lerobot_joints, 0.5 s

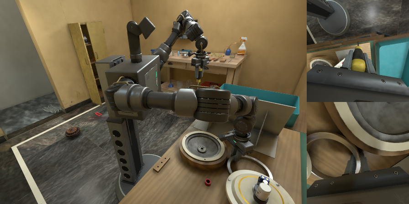R joints 99 15 -118 80 -67 12 122, 590 -170 29, 0 -1 -100, -55 84 -1, 15. L joints 149 37 -123 132 -64 38 136, 380 255 287, 0 0 -100, 71 71 0, 29. Torso joints 690. Base. Camera 410 -756 634, -31 82 -48, 95 31 -7
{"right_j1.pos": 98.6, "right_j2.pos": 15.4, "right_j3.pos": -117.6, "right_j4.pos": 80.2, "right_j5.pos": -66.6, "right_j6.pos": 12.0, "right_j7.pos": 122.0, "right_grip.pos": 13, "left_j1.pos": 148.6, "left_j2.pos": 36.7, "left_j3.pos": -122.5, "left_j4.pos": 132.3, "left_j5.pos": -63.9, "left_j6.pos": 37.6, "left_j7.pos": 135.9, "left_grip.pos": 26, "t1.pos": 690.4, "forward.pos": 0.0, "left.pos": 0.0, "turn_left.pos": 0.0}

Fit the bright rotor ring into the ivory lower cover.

{"right_j1.pos": 98.9, "right_j2.pos": 11.8, "right_j3.pos": -116.9, "right_j4.pos": 76.5, "right_j5.pos": -67.6, "right_j6.pos": 13.7, "right_j7.pos": 122.1, "right_grip.pos": 0, "left_j1.pos": 148.7, "left_j2.pos": 36.9, "left_j3.pos": -122.6, "left_j4.pos": 132.5, "left_j5.pos": -64.0, "left_j6.pos": 37.6, "left_j7.pos": 135.9, "left_grip.pos": 0, "t1.pos": 690.4, "forward.pos": 0.0, "left.pos": 0.0, "turn_left.pos": 0.0}
